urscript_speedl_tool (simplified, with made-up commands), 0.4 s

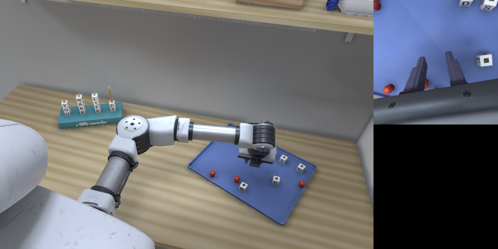R 244 797 676, 9 91 39, 97 1 -24, 32. Base. Camera 867, 1 68 73, 100 -2 0

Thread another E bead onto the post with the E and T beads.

speedl(in_tool([-0.054, 0.171, 0.013, -0.05, -0.01, 0.10]), a=5)
rq_move(181)
set_base([0.000, 0.000, 0.000])
